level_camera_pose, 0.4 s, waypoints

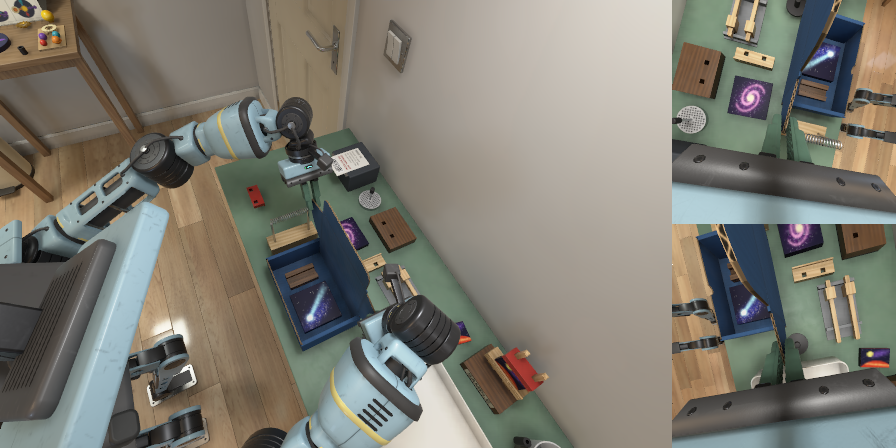R 120 638 172, -15 94 32, 90 0 44, 6. L -16 636 446, 20 90 -38, -89 0 -45, 10. Base. Camera 814, 5 85 52, 100 -6 0
R530660293485594532590500544006 L496659362520590462411500455010 B500500500

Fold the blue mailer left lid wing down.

R529660293486594532591500541000 L496659361521590463412500452000
